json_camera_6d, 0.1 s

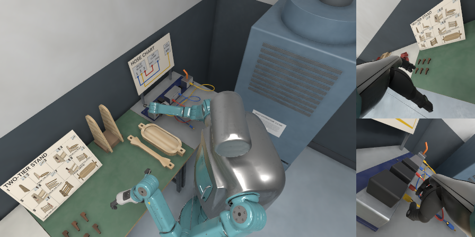R -98 -43 1639, -1 52 86, 62 -67 41, 13, tips 17 27 106, 17 67 108, 7 44 74. L -220 378 1012, 1 62 79, 99 -12 9, 96, tips 15 12 123, 21 -106 124, 4 -106 125. Base. Camera 1315, 0 -62 -79
{"right": {"position": [-0.098, -0.043, 1.639], "rotation": [-0.786, -0.534, 0.312, 0.619, -0.668, 0.413], "gripper": 0.013, "thumb": [0.017, 0.027, 0.106], "index": [0.017, 0.067, 0.108], "middle": [0.007, 0.044, 0.074]}, "left": {"position": [-0.220, 0.378, 1.012], "rotation": [-0.147, -0.779, 0.610, 0.989, -0.119, 0.087], "gripper": 0.096, "thumb": [0.015, 0.012, 0.123], "index": [0.021, -0.106, 0.124], "middle": [0.004, -0.106, 0.125]}, "base": [0.000, 0.000, 0.000]}

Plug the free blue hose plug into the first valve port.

{"right": {"position": [-0.085, -0.051, 1.614], "rotation": [-0.852, -0.456, 0.258, 0.523, -0.719, 0.457], "gripper": 0.013, "thumb": [0.017, 0.026, 0.107], "index": [0.017, 0.066, 0.108], "middle": [0.007, 0.044, 0.074]}, "left": {"position": [-0.220, 0.378, 1.012], "rotation": [-0.147, -0.779, 0.610, 0.989, -0.119, 0.087], "gripper": 0.096, "thumb": [0.015, 0.012, 0.123], "index": [0.021, -0.106, 0.124], "middle": [0.004, -0.106, 0.125]}, "base": [0.000, 0.000, 0.000]}
